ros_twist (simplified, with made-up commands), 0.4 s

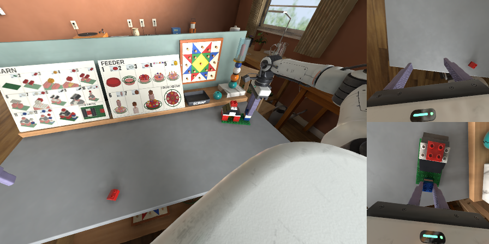R 357 -681 63, 0 0 -100, 72 -70 0, 31. L 537 298 163, 0 0 -100, -12 -99 0, 106. Base. Head -37 44. Camera 136 -50 510, 58 -44 -69, -60 -80 0

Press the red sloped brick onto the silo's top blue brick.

right_twist: {linear: {x: 0.001, y: 0.005, z: 0.055}, angular: {x: -0.01, y: -0.01, z: 0.02}}
right_gripper: {position: 0.041}
left_twist: {linear: {x: 0.000, y: 0.000, z: 0.000}, angular: {x: 0.00, y: 0.00, z: 0.00}}
left_gripper: {position: 0.106}
cmd_vel: {linear: {x: 0.000, y: 0.000}, angular: {z: 0.000}}
head: {pan: 0.00, tilt: 0.00}
